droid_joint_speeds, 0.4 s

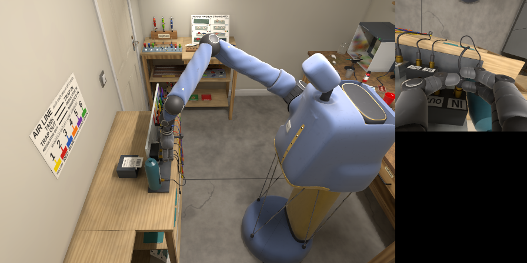R joints 118 15 -116 94 -66 22 71, 810 30 1032, 7 5 -100, -15 99 4, 1, tips 0 -14 159, 15 7 161, -15 12 161. Torso joints 650. Base. Camera 656 935 2076, -1 -73 -69, -100 1 0

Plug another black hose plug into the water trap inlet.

[0.00, 0.00, 0.00, 0.01, 0.01, -0.02, 0.01, 0.86, 0.000, -0.067, 0.028, 0.000, 0.071, 0.019, 0.000, 0.060, 0.017, 0.000, 0.000, 0.000, -0.002]
